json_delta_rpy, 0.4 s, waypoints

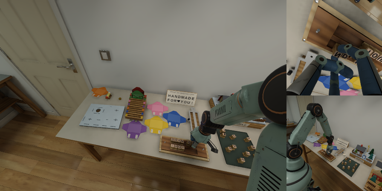R 382 -34 63, 0 -2 -100, 1 100 -2, 27, tips 0 29 102, 14 9 147, -15 10 148. Base. Head 11 44. Camera 52 226 737, 70 14 -70, 19 -98 0

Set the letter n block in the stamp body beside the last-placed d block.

{"arm": {"position": {"x": 0.0, "y": 5.8, "z": -7.7}, "grip": 0.08, "index": {"index_x": -7.0, "index_y": -0.6, "index_z": -2.7}, "middle": {"middle_x": 7.6, "middle_y": -0.8, "middle_z": -2.5}}, "base": {"forward": -0.1, "left": -0.1, "turn_left": 0.0}}
